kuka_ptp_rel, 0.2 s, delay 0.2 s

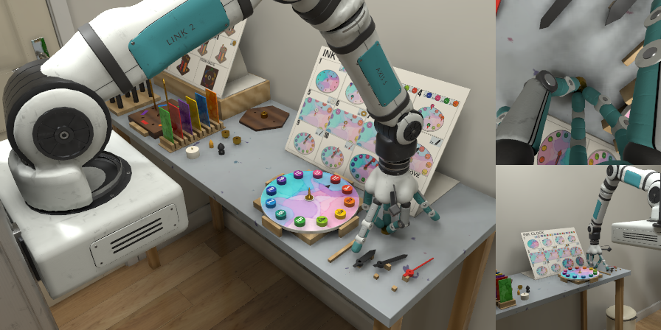R joints 12 61 87 0 31 -88, 623 -116 20, 0 0 -100, 23 97 0, 9, tips 0 -11 145, 105 -34 136, 8 11 145, -7 10 145, -102 -33 139. Torso joints 812. Base. Camera -62 -584 721, 48 68 -55, 79 -61 -7

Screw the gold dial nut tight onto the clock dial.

PTP_REL {A1 0.02, A2 -1.41, A3 0.74, A4 0.00, A5 0.71, A6 -2.28}
GRIP(0.0)
SET_index({index_x -1.3, index_y 0.9, index_z 1.0})
SET_ring({ring_x 0.0, ring_y 0.0, ring_z -0.9})
SET_little({little_x 5.8, little_y 1.7, little_z 3.7})
